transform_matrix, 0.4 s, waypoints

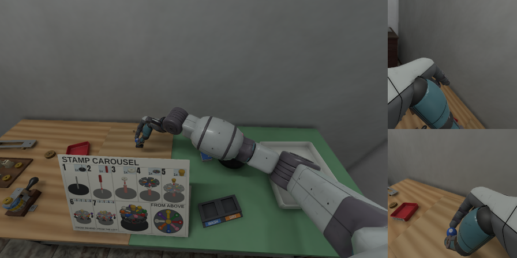R 720 126 113, -13 65 -75, 99 16 -2, 7, tips 21 39 153, 23 79 155, 9 54 81. L 537 504 559, 54 -55 -64, -69 -72 5, 83, tips 21 14 152, 22 -126 154, 8 -54 93. Base. Head -13 45. Camera 178 -18 678, 69 -16 -71, -22 -97 0
right matrix: -0.107 0.986 -0.126 0.720 0.740 0.163 0.653 0.126 0.665 -0.024 -0.747 0.113; gripper: 0.007; thumb: 0.021 0.039 0.153; index: 0.023 0.079 0.155; middle: 0.009 0.054 0.081
left matrix: 0.486 -0.690 0.537 0.537 -0.414 -0.722 -0.554 0.504 0.770 0.046 -0.637 0.559; gripper: 0.083; thumb: 0.021 0.014 0.152; index: 0.022 -0.126 0.154; middle: 0.008 -0.054 0.093
base: 0.000 0.000 0.000
head: -0.226 0.786

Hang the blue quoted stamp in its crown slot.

right matrix: 0.062 0.998 0.015 0.721 0.742 -0.056 0.668 0.024 0.667 -0.030 -0.744 0.115; gripper: 0.000; thumb: 0.022 0.049 0.150; index: 0.024 0.069 0.152; middle: 0.009 0.055 0.079
left matrix: 0.487 -0.689 0.536 0.536 -0.415 -0.723 -0.552 0.504 0.768 0.046 -0.638 0.559; gripper: 0.084; thumb: 0.021 0.013 0.152; index: 0.022 -0.130 0.153
